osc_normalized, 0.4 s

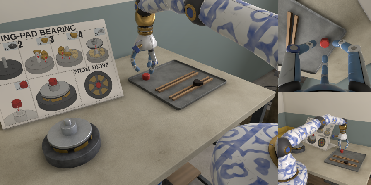R 701 -110 58, 0 0 -100, 100 -5 0, 52, tips 0 -34 147, 29 17 147, -29 17 147. Base. Camera 27 452 479, 67 -52 -53, -62 -78 -3

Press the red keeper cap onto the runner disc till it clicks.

[0.010, 0.000, -0.180, 0.007, -0.009, 0.000, 0.84, 0.000, 0.126, -0.040, -0.147, -0.080, -0.061, 0.136, -0.079, -0.055, 0.000, 0.000, 0.000]
